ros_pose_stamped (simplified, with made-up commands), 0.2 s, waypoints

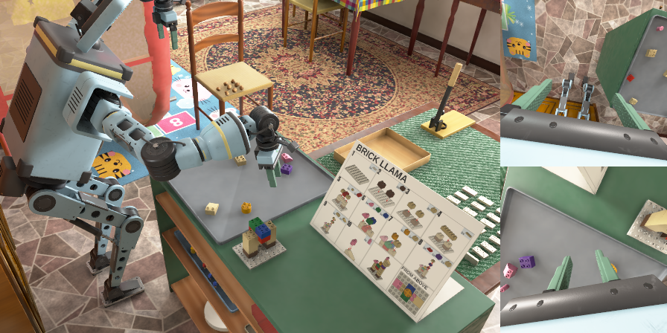R 447 -683 113, 12 -15 -98, -77 -64 1, 43. L 432 17 317, 0 0 -100, 0 -100 0, 110. Base. Camera -220 -1573 1036, 43 66 -62, 84 -54 0
right_pose: {position: {x: 0.4466, y: -0.6830, z: 0.1131}, orientation: {x: 0.901, y: -0.423, z: 0.088, w: 0.044}}
right_gripper: {position: 0.0431}
left_pose: {position: {x: 0.4318, y: 0.0168, z: 0.3171}, orientation: {x: -1.000, y: 0.000, z: 0.000, w: 0.000}}
left_gripper: {position: 0.1100}
base: {forward: 0.0000, left: 0.0000, turn_left: 0.000}

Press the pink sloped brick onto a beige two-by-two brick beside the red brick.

right_pose: {position: {x: 0.4824, y: -0.6458, z: 0.1041}, orientation: {x: 0.933, y: -0.347, z: 0.091, w: 0.037}}
left_pose: {position: {x: 0.4318, y: 0.0169, z: 0.3170}, orientation: {x: -1.000, y: 0.000, z: 0.000, w: 0.000}}
base: {forward: -0.0001, left: 0.0000, turn_left: 0.000}
